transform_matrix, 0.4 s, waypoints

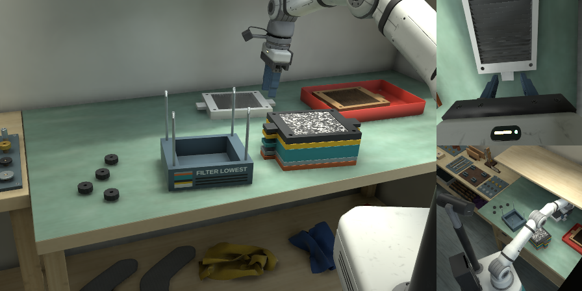R 730 287 850, -3 10 -99, 98 22 0, 48. Camera -539 426 1302, 90 0 -45, 1 -100 3
matrix: -0.217 0.976 -0.026 0.730 0.970 0.219 0.103 0.287 0.106 -0.003 -0.994 0.850; gripper: 0.048

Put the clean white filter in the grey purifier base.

matrix: -0.209 0.978 -0.025 0.726 0.972 0.211 0.105 0.281 0.108 -0.002 -0.994 0.815
